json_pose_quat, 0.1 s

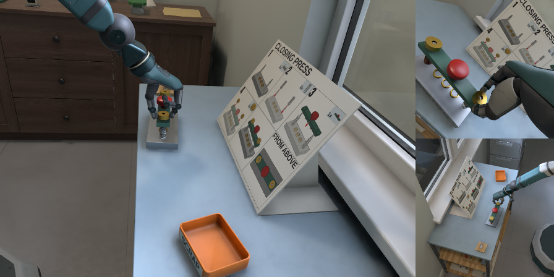R 632 -133 96, 0 0 -100, 97 -25 0, 18, tips 15 22 124, 16 65 126, 7 44 71. Camera 287 -837 502, 49 71 -51, 85 -51 10
{"arm": {"position": [0.632, -0.133, 0.096], "rotation": [0.001, 0.791, 0.612, 0.000], "gripper": 0.018, "thumb": [0.015, 0.022, 0.124], "index": [0.016, 0.065, 0.126], "middle": [0.007, 0.044, 0.071]}}

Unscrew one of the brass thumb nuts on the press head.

{"arm": {"gripper": 0.000, "thumb": [0.014, 0.036, 0.122], "index": [0.017, 0.050, 0.123], "middle": [0.007, 0.044, 0.070]}}
